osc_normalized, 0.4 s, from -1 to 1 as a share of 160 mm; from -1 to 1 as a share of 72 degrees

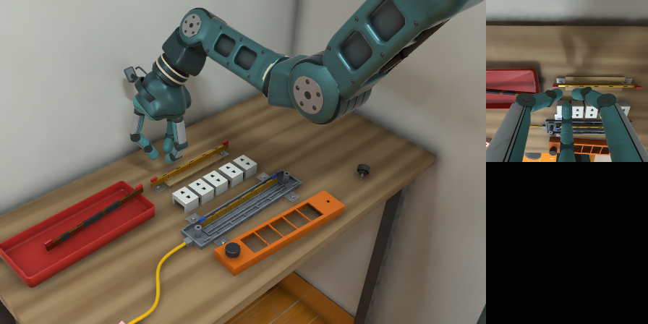R 550 72 78, 1 0 -100, -46 -89 -1, 18, tips 0 -17 153, 15 9 153, -15 9 153. Base. Camera -174 577 733, 57 -56 -61, -67 -74 5

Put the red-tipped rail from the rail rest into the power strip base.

[0.034, -0.302, 0.014, -0.001, 0.004, -0.007, 0.74, 0.000, 0.000, 0.000, 0.000, 0.000, 0.000, 0.000, 0.000, 0.000, 0.000, 0.000, 0.000]
